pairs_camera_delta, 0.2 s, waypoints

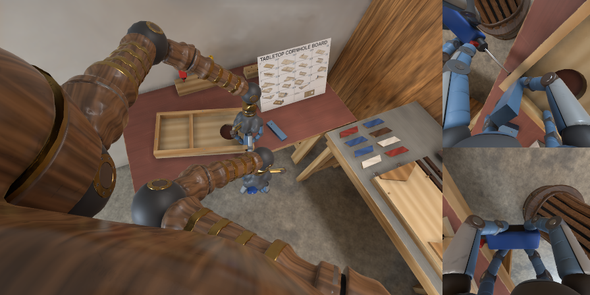R 141 163 984, 0 44 90, -67 66 -33, 54, tips 0 -36 177, 37 -1 177, -2 37 177, -37 3 177. L 126 -34 1050, 3 64 77, -100 6 -1, 27, tips 0 23 176, 116 0 177, 1 -24 176, -116 0 177. Base. Camera 995, 0 -45 -89

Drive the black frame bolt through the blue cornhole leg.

R: position x=-1 y=-6 z=+2 rotation rx=+0.5 ry=-0.3 rz=-0.2 grip=-14 thumb thumb_x=-3 thumb_y=+23 thumb_z=-11 index index_x=-33 index_y=+20 index_z=-20 middle middle_x=+21 middle_y=-34 middle_z=-20 ring ring_x=+34 ring_y=-22 ring_z=-21 | L: position x=-1 y=+14 z=+9 rotation rx=-0.5 ry=-0.1 rz=+0.1 grip=-15 thumb thumb_x=+0 thumb_y=-25 thumb_z=-14 index index_x=+0 index_y=+0 index_z=-1 middle middle_x=+0 middle_y=+37 middle_z=-23 ring ring_x=+0 ring_y=+0 ring_z=+0 | base forward=+0 left=+0 turn_left=+0.0
